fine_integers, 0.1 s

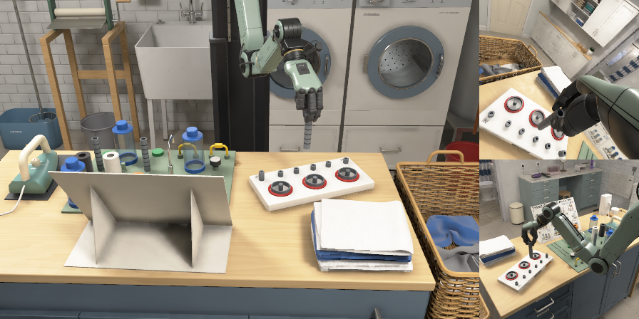R 611 171 1094, 4 1 -100, 97 24 4, 12, tips 20 42 149, 31 73 150, 7 72 149, -13 52 67. Camera 1926 -94 1725, -86 3 -51, 5 100 -2
61131,17103,109438,19177,24545,556,1177,1958,4180,14864,3078,7292,14985,748,7242,14898,-1347,5167,6726

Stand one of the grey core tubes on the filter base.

62462,22348,107828,17809,25665,657,25,2086,5606,14440,2903,6395,14687,748,6729,14691,-1347,5167,6698
